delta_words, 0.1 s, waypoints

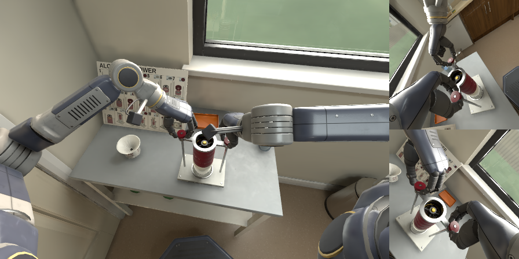R 102 439 301, -1 100 -1, -13 1 99, 19, tips 10 31 123, 26 61 124, 6 69 125, -10 43 56, -22 42 51. L -43 439 332, 0 100 0, -100 0 -3, 20, tips 21 -30 124, 24 -66 125, 6 -65 125, -10 -43 56, -22 -42 51. Base. Head -5 52. Camera 683, 0 78 62, 100 0 0

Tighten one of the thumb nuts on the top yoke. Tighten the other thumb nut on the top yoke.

R right 1 away 4 cw 12 tipright 1 close 15t512530487i495489496m499480492r501499500l500500500 L away 1 cw 12 close 16t495467485i497519493m500517492r500500500l500500500 B500500500 E502500
